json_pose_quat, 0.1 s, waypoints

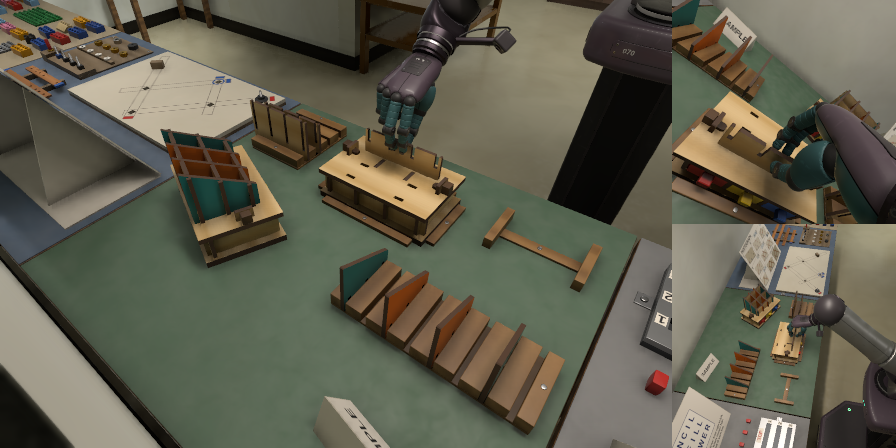R 481 -259 885, 22 0 -98, 98 0 22, 12, tips 15 33 125, 24 61 125, 6 61 125, -10 40 63, -22 39 56. Base. Camera 1015 41 1277, -55 -47 -69, -63 78 -2
{"arm": {"position": [0.481, -0.259, 0.885], "rotation": [0.076, 0.704, 0.702, 0.078], "gripper": 0.012, "thumb": [0.015, 0.033, 0.125], "index": [0.024, 0.061, 0.125], "middle": [0.006, 0.061, 0.125], "ring": [-0.010, 0.040, 0.063], "little": [-0.022, 0.039, 0.056]}, "base": [0.000, 0.000, 0.000]}

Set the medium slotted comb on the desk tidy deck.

{"arm": {"position": [0.481, -0.259, 0.886], "rotation": [0.072, 0.705, 0.702, 0.075], "thumb": [0.014, 0.034, 0.125], "ring": [-0.010, 0.041, 0.066], "little": [-0.022, 0.039, 0.059]}, "base": [0.000, 0.001, 0.000]}
